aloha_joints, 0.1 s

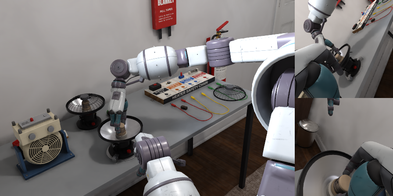R joints 90 14 -84 53 113 -74 -84, 790 52 898, 1 1 -100, -41 91 1, 27, tips 21 25 153, 22 90 154, 8 54 93. L joints 8 38 -5 135 39 -56 -19, 536 208 928, 42 -1 -91, -64 71 -30, 46, tips 22 -12 153, 21 -103 155, 9 -54 93. Torso joints 519. Base. Camera -63 813 1632, 59 -66 -47, -76 -64 -6
[0.140, 0.671, -0.086, 2.351, 0.689, -0.976, -0.334, 0.39, 0.022, -0.012, 0.153, 0.021, -0.103, 0.155, 0.009, -0.054, 0.093, 1.570, 0.246, -1.460, 0.920, 1.974, -1.290, -1.464, 0.23, 0.021, 0.025, 0.153, 0.022, 0.090, 0.154, 0.008, 0.054, 0.093, 0.519, 0.000, 0.000, 0.000]

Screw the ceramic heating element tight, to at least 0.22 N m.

[0.138, 0.672, -0.085, 2.352, 0.691, -0.974, -0.335, 0.39, 0.022, -0.012, 0.153, 0.021, -0.103, 0.154, 0.009, -0.054, 0.093, 1.604, 0.068, -1.483, 0.626, 1.965, -1.599, -1.910, 0.23, 0.021, 0.025, 0.153, 0.022, 0.090, 0.154, 0.008, 0.054, 0.093, 0.519, 0.000, 0.000, 0.000]
